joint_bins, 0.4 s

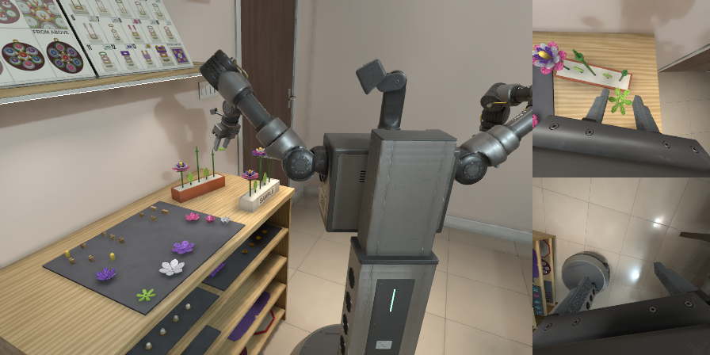R joints -5 128 3 117 -68 31 127, 362 -521 183, 0 0 -100, 0 -100 0, 110. L joints -16 139 5 113 -54 8 1, 485 556 210, 32 34 -88, 73 -68 1, 42. Torso joints 601. Base. Camera -932 370 654, 92 -1 -38, -1 -100 1

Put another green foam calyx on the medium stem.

127 128 128 127 128 128 127 255 126 128 131 126 126 129 128 95 127 128 128 128
